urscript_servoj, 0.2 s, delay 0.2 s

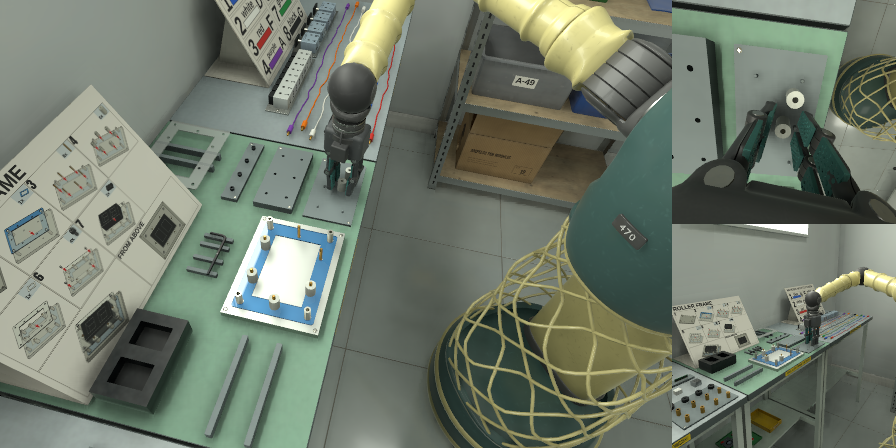R joints 123 74 50 127 92 78 3, 556 -378 895, 0 0 -100, -73 68 1, 31. Torso joints 604. Base. Camera 843 234 1568, -26 -57 -77, -94 34 6
servoj([2.1421, 1.2911, 0.8692, 2.2192, 1.6078, 1.3635, 0.0496])
rq_move(184)
set_torso([0.604])
set_base([0.000, 0.000, 0.0000])

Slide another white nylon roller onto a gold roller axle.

servoj([2.1414, 1.2918, 0.8684, 2.2174, 1.6078, 1.3624, 0.0473])
rq_move(238)
